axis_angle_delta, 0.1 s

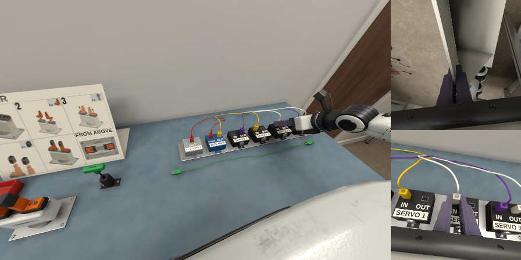R 429 -547 921, 70 -9 -71, -12 -99 1, 15. L 18 616 809, -21 -49 -85, 96 5 -27, 3. Base. Head -20 46. Camera 145 -27 1333, 65 -24 -72, -34 -94 0

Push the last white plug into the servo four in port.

right position: 0.0 0.0 -0.8; rotation: 0.41 0.90 0.15 0.3; gripper: 0.0
left position: 0.0 0.0 0.1; rotation: -0.03 1.00 -0.01 0.1; gripper: 0.0
base: 0.0 0.0 0.0
head: 0.1 -0.1
